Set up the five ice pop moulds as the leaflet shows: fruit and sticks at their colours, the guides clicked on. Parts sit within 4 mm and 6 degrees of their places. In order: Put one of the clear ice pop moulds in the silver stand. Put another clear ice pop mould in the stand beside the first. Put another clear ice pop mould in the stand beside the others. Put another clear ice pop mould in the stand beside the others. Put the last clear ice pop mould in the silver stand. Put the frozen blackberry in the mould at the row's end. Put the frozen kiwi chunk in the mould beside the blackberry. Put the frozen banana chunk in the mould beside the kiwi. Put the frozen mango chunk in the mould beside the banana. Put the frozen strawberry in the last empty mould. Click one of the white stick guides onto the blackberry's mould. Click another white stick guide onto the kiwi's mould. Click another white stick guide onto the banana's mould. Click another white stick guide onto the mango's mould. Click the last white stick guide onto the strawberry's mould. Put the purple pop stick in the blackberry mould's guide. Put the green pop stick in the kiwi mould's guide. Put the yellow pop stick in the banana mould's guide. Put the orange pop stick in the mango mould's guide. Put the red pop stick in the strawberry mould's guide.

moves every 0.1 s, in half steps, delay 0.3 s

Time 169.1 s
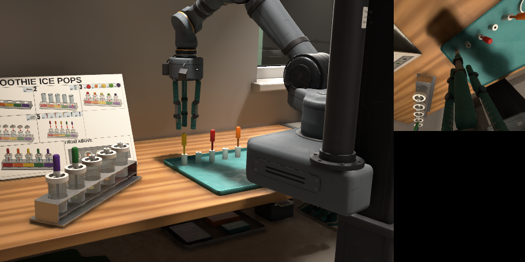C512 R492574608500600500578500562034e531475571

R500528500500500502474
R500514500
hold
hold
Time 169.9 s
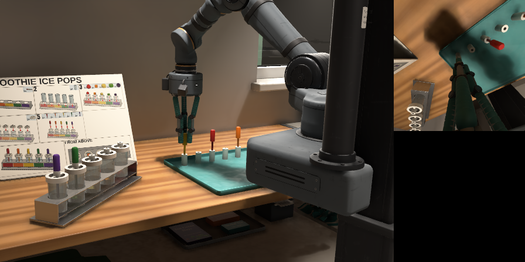C512 R492584608500600500578500562014e528480574

R500496500
R500480500
R500458498
R493434491e511480482
R482422478
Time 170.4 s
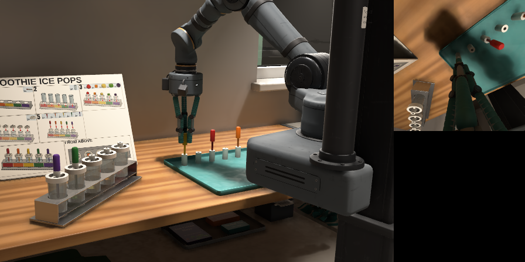C512 R492584608500600500578500562013e529480573

R458426452
R433440423500500498500
R421456407
R418466402
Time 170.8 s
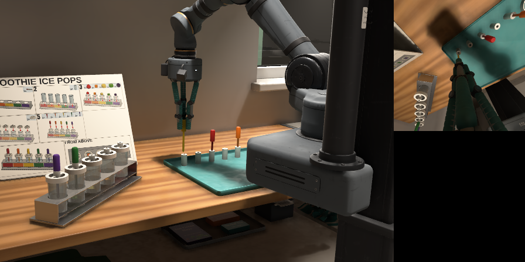C512 R491573607499600500578501562013e531475569

R418472402
R415476400
R415478400
R415478400
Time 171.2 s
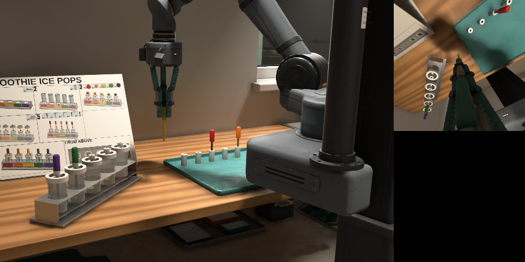C512 R475560587500600500578500562013e524471558

R415480400500500500500
R418482404
R421488407
R430494418
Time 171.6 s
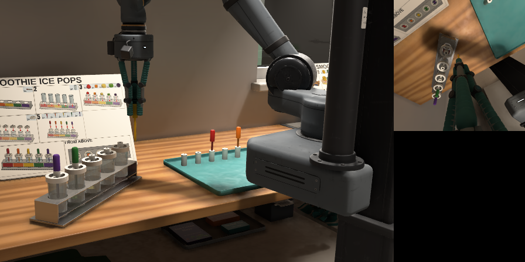C512 R457555565500600500578500562013e511471547

R448502439
R468510465e473520484
R486508486
R497502496
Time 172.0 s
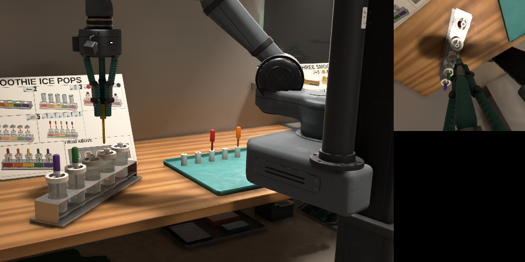C512 R440552545501600500578499562013e498475535

hold
hold
R501508494
R500514488
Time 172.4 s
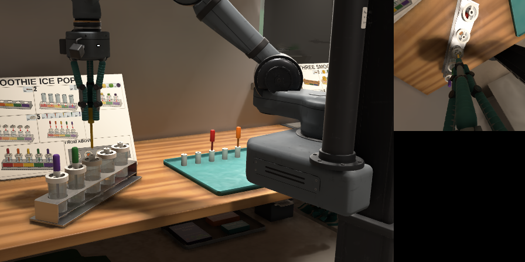C512 R436553540500600500578500562013e494478533

R500514490
R499512496
R500512500
R500512500
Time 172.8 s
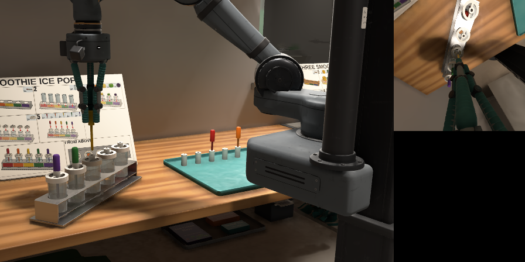C512 R436555538500600500578500562013e494478532

R500512500
R500510500
R500508500
hold
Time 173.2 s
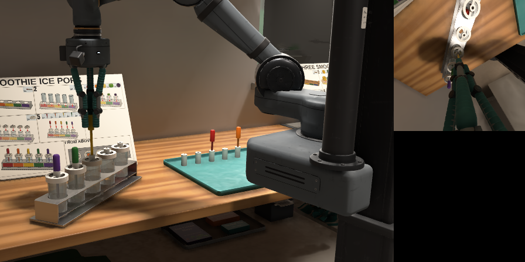C512 R436558538500600500578500562013e494478532

R500500500
hold
R500502500
R500514500
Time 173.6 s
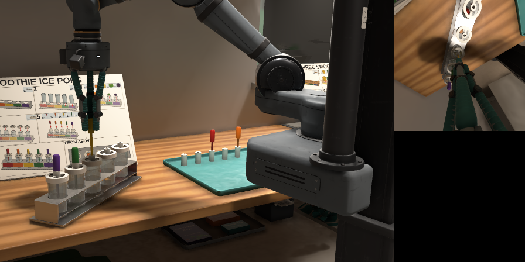C512 R436559538500600500578500562013e494479532

R500530500
R500546500
R500554500
R502548500
R500532500500500500515
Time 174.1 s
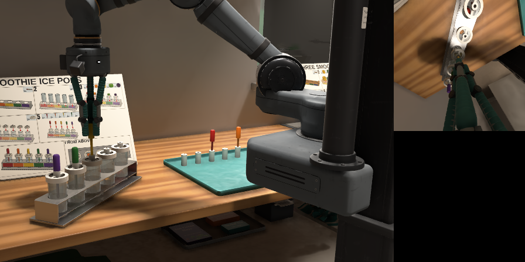C512 R436564538500600500578500562013e493480533

R500516502
hold
hold
hold
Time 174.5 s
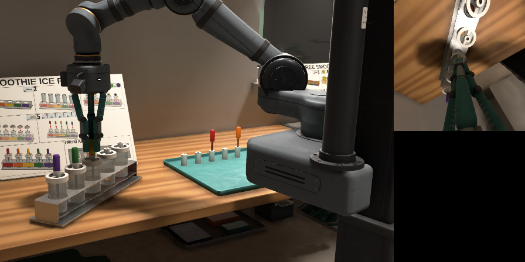C512 R436573538501600500578499562015e492483533

hold
R500496500
R500480500
R500460502500500500506
R507432505
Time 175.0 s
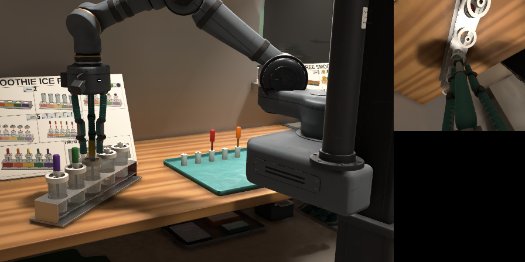C512 R436573538500600500578500562028e492483533

R516416514500500500500
R533434529
R550466549
R569494568
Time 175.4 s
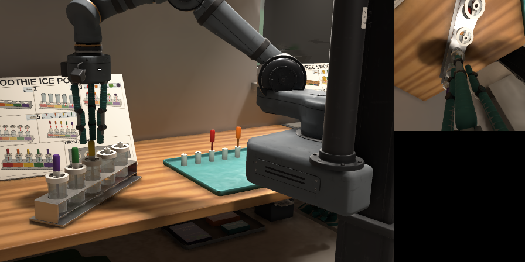C512 R437564539500600500578500562034e494480533

R583510580
R592516585
R595516586
R593516587
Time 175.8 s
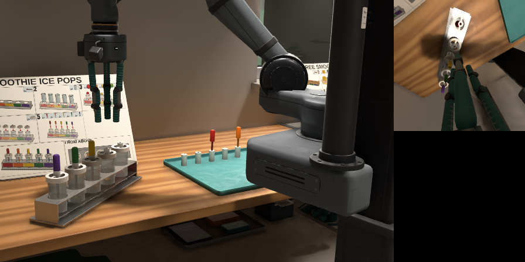C512 R445555546500600500578500562034e504473538

R593516587e568496546
R593516587e566498544
R595518588500500500500
R591518587
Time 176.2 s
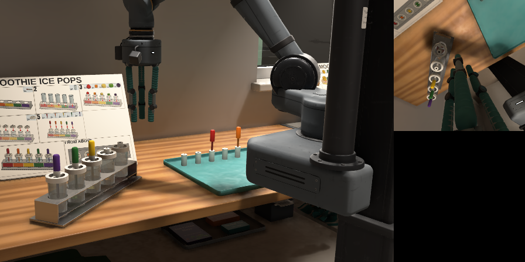C512 R467559568500600500578500562034e520468548

R591518587
R593516587
R595516586
R593516587
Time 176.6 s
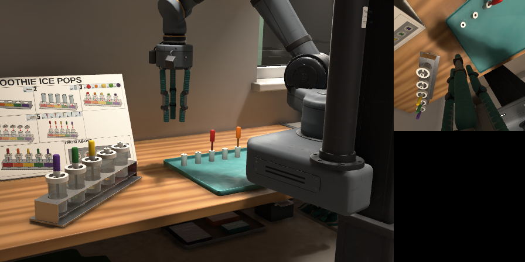C512 R487563587500600500578500562034e533468558

R591518589
R591518589
R591516587
R585516580
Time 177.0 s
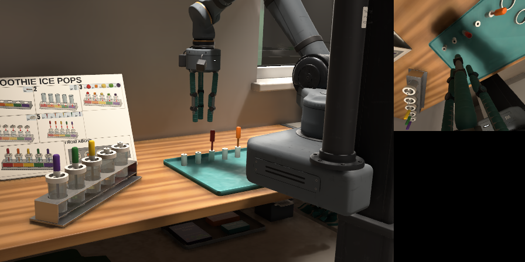C512 R507566606500600500578500563034e544469567

R576514571
R555510552
R536506535
R517502518502500500500
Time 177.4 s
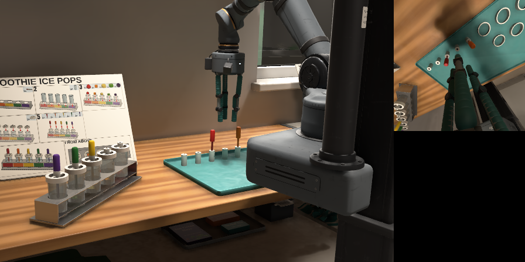C512 R527570625500600499578500562034e553474578

hold
hold
hold
R499512496
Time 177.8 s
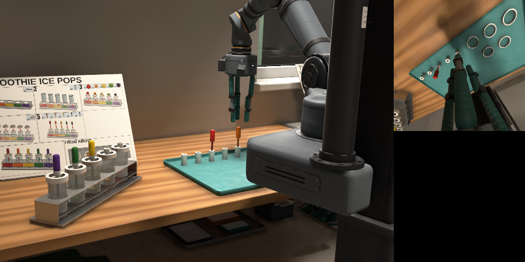C512 R535572633500600500578500563034e557477583

R501526492
R501542494
R499550496
R498544498
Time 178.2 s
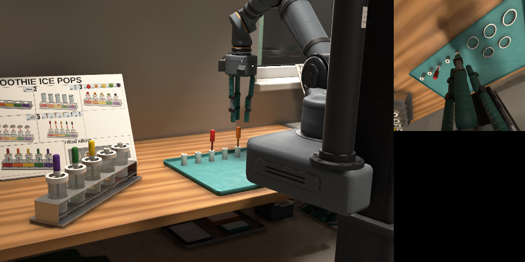C512 R535572633500600500578500562034e557477583

R500530500500500500474
R500514500
hold
hold
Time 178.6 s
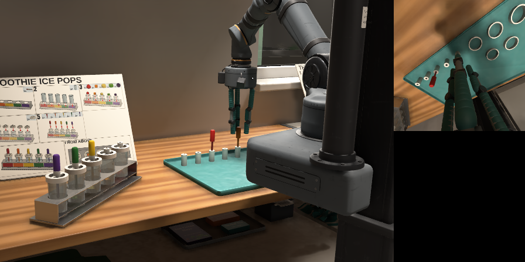C512 R535581632500600500578500562034e556480586

hold
hold
hold
R500500500500500500494
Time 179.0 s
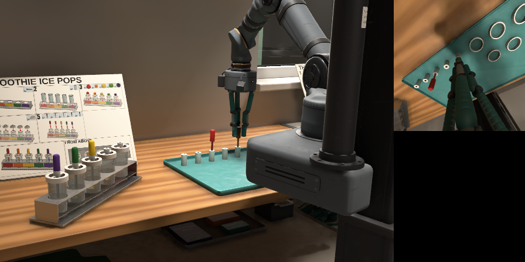C512 R535584632500600500578500562019e555481586

R500496500
R500482500
R500462500
R497432496e511478478
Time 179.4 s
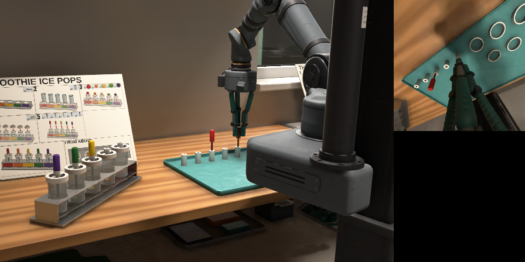C512 R535584632500600500578500562013e555481586

R489408492
R468404475
R442414454
R421436437
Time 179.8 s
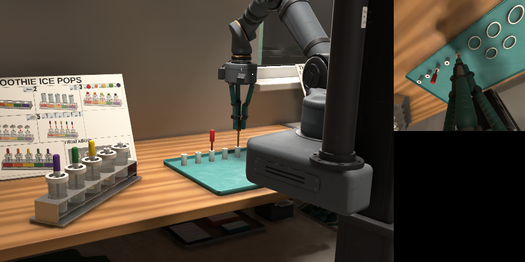C512 R535576632500600500578500562013e557477583

R410458427
R405476424
R403486422
R400494420
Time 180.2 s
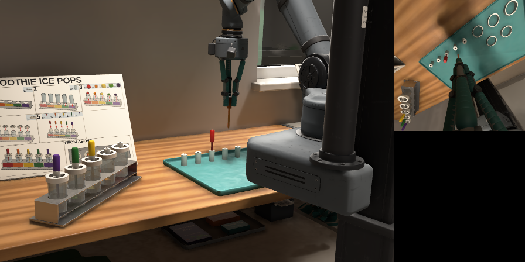C512 R524557623500600501578500562013e553470574

R403496422
R403498422
R403498422
R403496422
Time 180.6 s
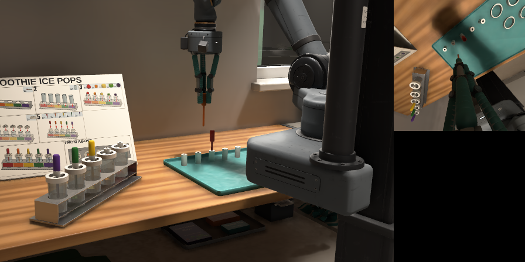C512 R503554606500600500578499562013e542467565

R403496422e441514471
R403498422
R403498422
R401498422
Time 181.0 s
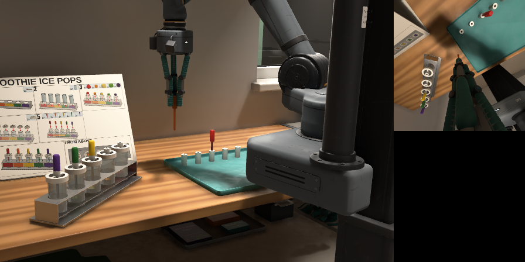C512 R485553591500600500578500562013e530467557

R403500424
R412502429
R423504437
R442506454
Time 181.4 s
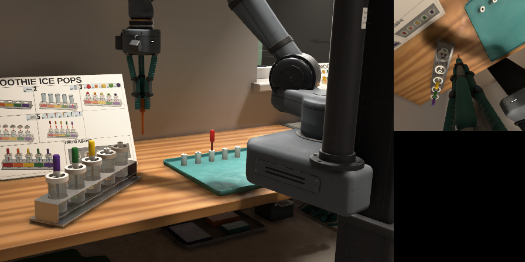C512 R461552571500600500578500562013e515471550

R463506471
R484504488
hold
hold
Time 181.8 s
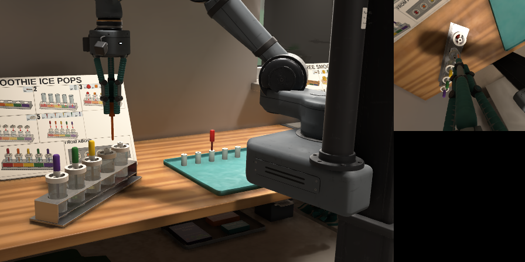C512 R446553559500600500578500562013e501476543

hold
hold
R500506490
R501512482
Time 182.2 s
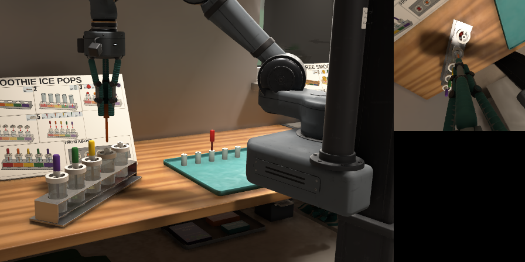C512 R442554556500600500578500562013e499477542

R502512486
R501510496
R500512502
R500514502
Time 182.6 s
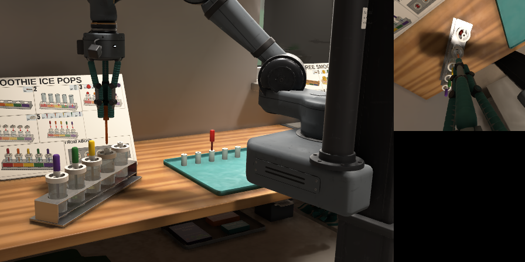C512 R442555554500600500578500562013e499477541

R500512500
R500510500
R500508500
hold
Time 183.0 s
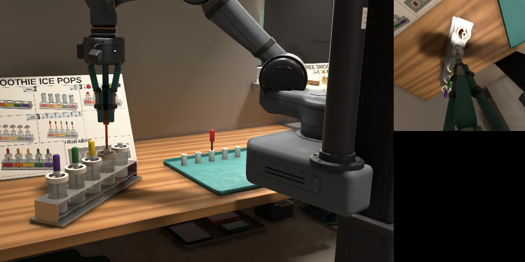C512 R442557554500600500578500562013e499477541

hold
hold
R500514500
R500530500
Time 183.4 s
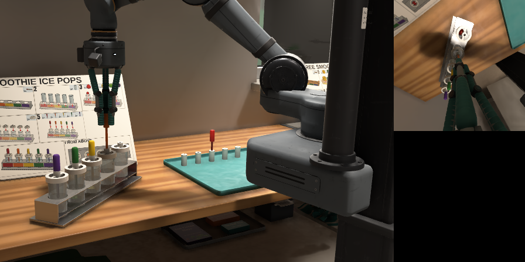C512 R442559554500600500578500562013e499477541

R500548500
R500554502
R502546500e497522509
R500532500500500502515e501516506
